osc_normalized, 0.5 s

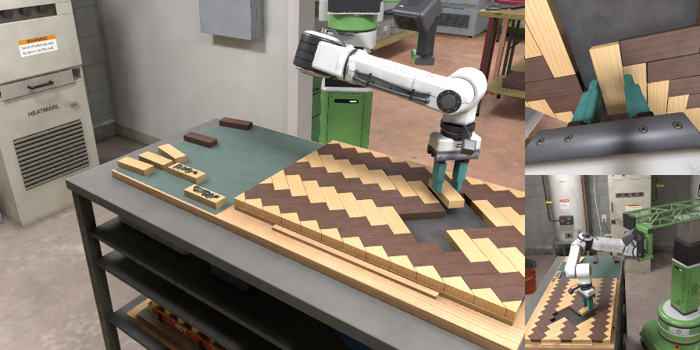R 801 224 88, 0 -1 -100, 26 -97 1, 34. Base. Camera 1833 -21 618, -88 -15 -45, -16 99 -2

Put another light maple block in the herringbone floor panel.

[-0.003, -0.003, -0.080, 0.020, -0.002, -0.014, 0.46, 0.000, 0.000, 0.000]
